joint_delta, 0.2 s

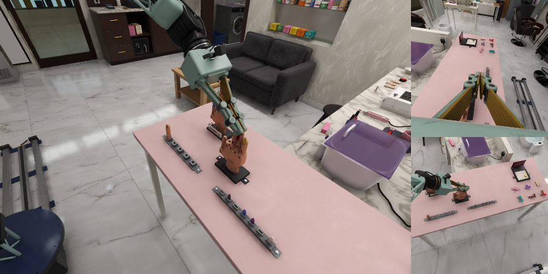R joints 22 61 73 -71 50 -61, 924 -619 1064, 1 -78 -62, -100 -1 0, 1. Torso joints 265. Camera 571 -895 1395, 49 58 -65, 79 -62 3

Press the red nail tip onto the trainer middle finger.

R479495477531526473499
